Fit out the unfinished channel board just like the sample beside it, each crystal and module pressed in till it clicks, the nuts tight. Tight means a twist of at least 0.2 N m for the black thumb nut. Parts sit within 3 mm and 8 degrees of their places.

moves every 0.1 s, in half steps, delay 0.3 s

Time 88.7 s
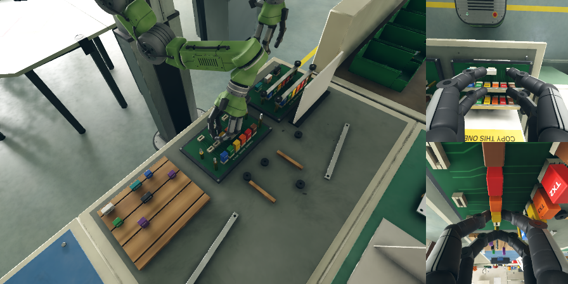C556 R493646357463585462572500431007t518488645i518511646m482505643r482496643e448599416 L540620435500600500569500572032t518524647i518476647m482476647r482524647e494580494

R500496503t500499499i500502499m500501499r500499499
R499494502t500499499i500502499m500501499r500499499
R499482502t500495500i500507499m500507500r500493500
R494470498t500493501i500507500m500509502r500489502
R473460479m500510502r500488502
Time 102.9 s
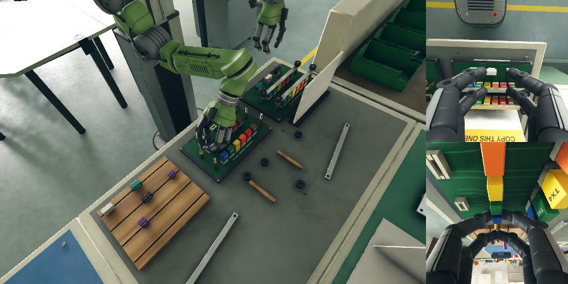C556 R484646348460582459572500430007t518489645i518511645m482505642r482495642e444600415 L540620435500600500569500572032t518524647i518476647m482476647r482524647e494580493

R502496501t500526486i500464477m500472481r500528481
R502498501t500509496i500486494m500489495r500511495
Rt500499500i500500501m500500501r500500501
Ri500501500m500501500r500499500
R499496502t500499499i500502499m500501499r500499499
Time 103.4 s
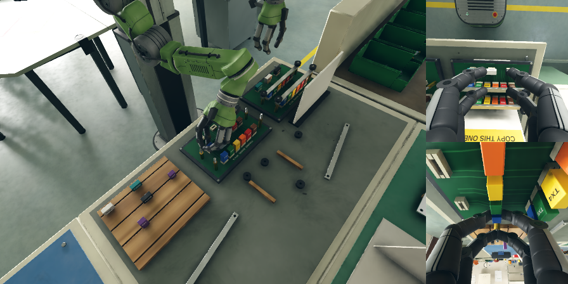C556 R484646348460582459572500430007t518488645i518511646m482505642r482495643e444600415 L540620435500600500569500572032t518524647i518476647m482476647r482524647e494580494

R499494502t500499499i500502499m500501499r500499499
R499482502t500495499i500506499m500507500r500493500
R496470499t500493500i500507501m500510502r500490502
R480454487502500497500t500494501m500511503r500489503
R461446472508500493500t500498501m500508503r500492503
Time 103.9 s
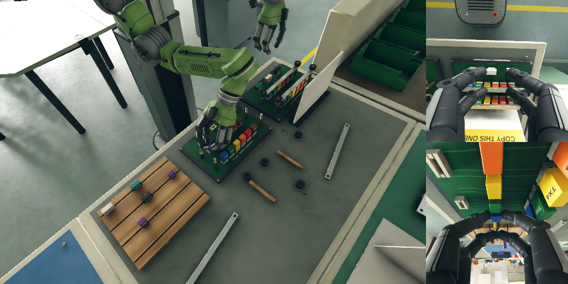C556 R484645348460582459572500430014t518484645i518514645m482508643r482492643e444600415 L540620435500600500569500572032t518524647i518476647m482476647r482524647e494580494

R439460452511500489500m500505502r500495502
R421486435514500488500m500503501
R410506424515502487500r500498500
R408512423517500485500
R410514424515500484500
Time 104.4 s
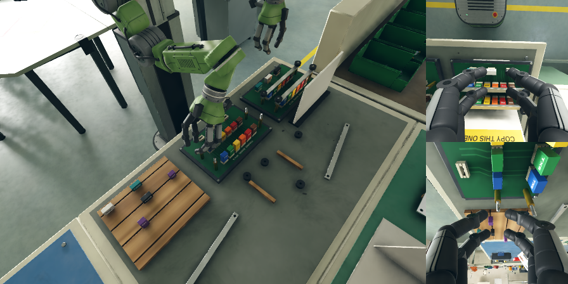C556 R475635341466587464572500431025t518479646i518520646m482519646r482481646e441599413 L540620436500600500569500572032t518524647i518476647m482476647r482524647e494580494

R410516427515500484500
R412516428515500484500
R415516431514500485500
R427516440511500486500
R441516452509500489500
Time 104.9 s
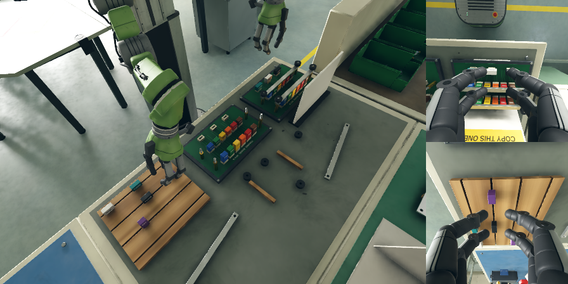C556 R452639321478595478572501430025t518479646i518520646m482520646r482479646e434599403 L540620435500600500569500572032t518524647i518476647m482476647r482524647e494580494

R462514470505500494500
R480510487502500497500
hold
R500500503
R500498503
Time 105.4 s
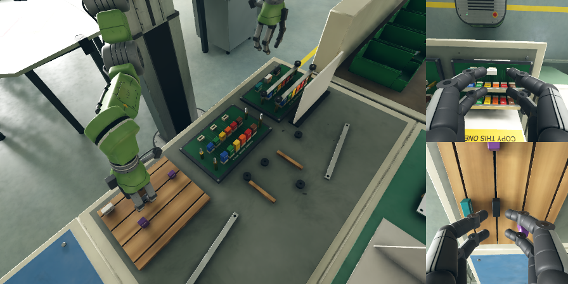C556 R437644308488598488572500430025t518479646i518520646m482520646r482479646e429595390 L539620435500600500569500572032t518524647i518476647m482476647r482524647e494580494

hold
R500500503t500502500i500498500m500498500r500502500
R500512503t500504500i500495500m500496500r500504500
R500526503r500504500
R500528503t500504500i500495500m500496500r500505500
R500524503t500504500i500496500m500496500r500505500
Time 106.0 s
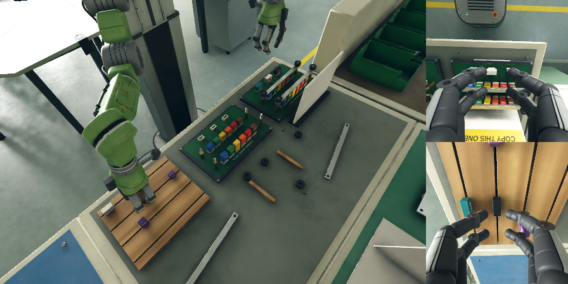C556 R437644307488599488572500430025t518479646i518520646m482520646r482479646e429595390 L539620435500600500569500572032t518524647i518476647m482476647r482524647e494580494

R500512503t500499500i500499500m500499500r500501500
Rt500508497i500487495m500487495r500513495
Rt500520490i500472485m500472485r500528485
R499498502t500528485i500462475m500463476r500537476
R499484502m500471481r500529481
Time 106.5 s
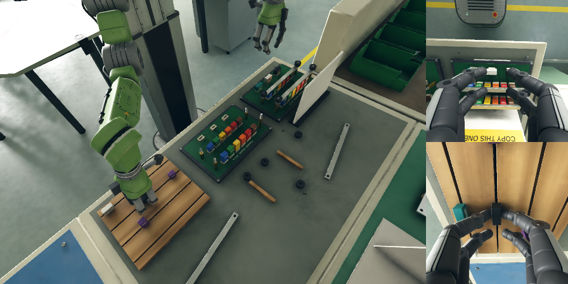C556 R437650307488599488572500430013t518485646i518514646m482515646r482485646e429595391 L539620435500600500569500572032t518524647i518476647m482476647r482524647e494580494

R502470507t500525487i500465478m500473483r500526483
R521456529t500523488i500466480m500475485r500525485
R544452555t500522489i500468481m500476486r500524486
R561464578t500522488i500467480m500475485r500524485
R572478592t500521489i500469482m500477486r500523486
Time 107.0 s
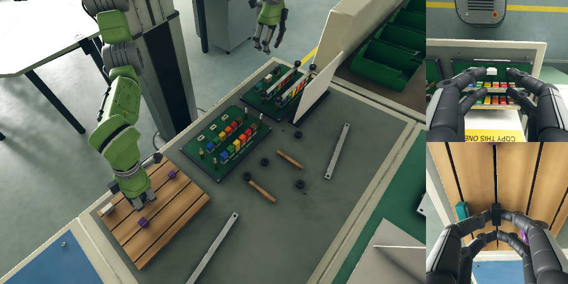C556 R437648308488599488572500430007t518488645i518511645m482505642r482495642e429595391 L539620435500600500569500572032t518524647i518476647m482476647r482524647e494580494

R577488599t500520490i500470483m500478487r500521487
R582492600t500519491i500471485m500480489r500520489
R580494599t500518491i500472485m500481489r500519489
R580494599i500473486r500519490
R579494600t500517492i500474486m500482490r500518490
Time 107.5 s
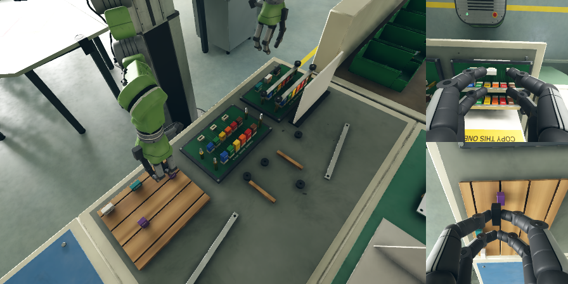C556 R450640324488598487572499430008t518488645i518511645m482505642r482495642e431599404 L539620435500600500569500572032t518524647i518476647m482476647r482524647e494580494

R579494600i500475487m500483491r500517491
R579494600
R579494600t500516492i500476487m500484491r500516491
R576500598
R572504590t500515493i500477488m500485492r500515492e517492514
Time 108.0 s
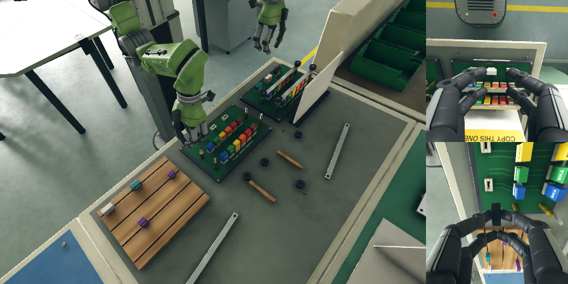C556 R473639352488598487572500430008t518487645i518511645m482505643r482495643e433601416 L540620435500600500569500572032t518524647i518476647m482476647r482524647e494580493

R560514575e517496511
R544524557e512502507
R523528533e505506507
R509522512
R500512503
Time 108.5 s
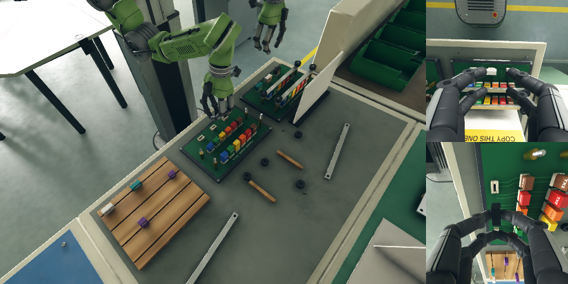C556 R491638374487598487572500430008t518487645i518511645m482505643r482495643e436600420 L540620435500600500569500572032t518524647i518476647m482476647r482524647e494580494

hold
hold
R497506500t500519491i500472485m500480489r500520489
R497514500501498498500t500529483i500460472m500468477r500532477
R498516499t500531480i500457467m500465473r500535473
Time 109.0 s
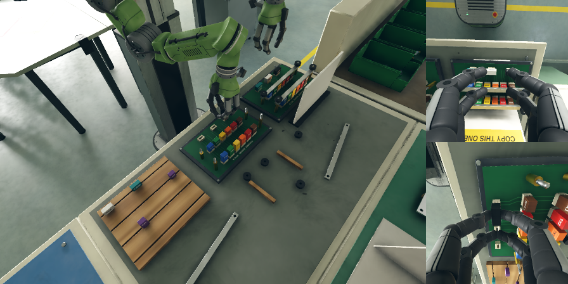C556 R496644380488598488572500430008t518487645i518511645m482505643r482495643e437601421 L540620435500600500569500572032t518524647i518476647m482476647r482524647e494580494

R498512499500500500500t500532479i500456466m500464472r500536472
R497510500t500532480
R497512500
R497514500
R497516500
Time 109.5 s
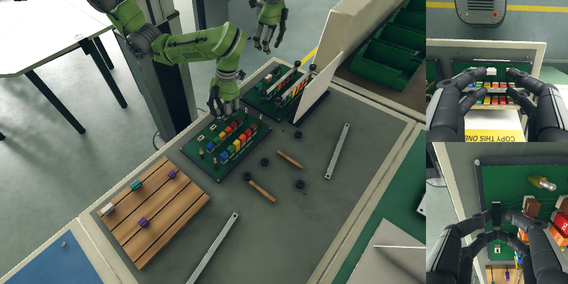C556 R496647379488599488572500431007t518488645i518511645m482504642r482495642e436602421 L540620435500600500569500572032t518524647i518476647m482476647r482524647e494580494

R497518500
R497518500
hold
hold
R497504500
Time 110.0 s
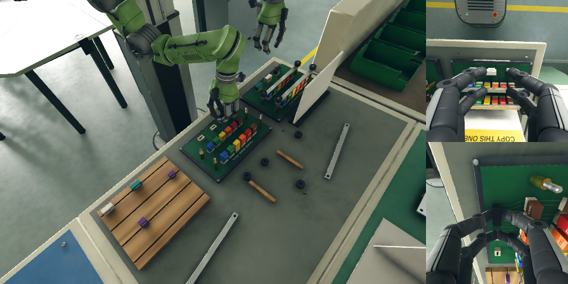C556 R496649379488599488572500431007t518488645i518511645m482504642r482495642e436602421 L539620436500600500569500572032t518524647i518476647m482476647r482524647e494580493

R497496500
R499494502
hold
hold
hold
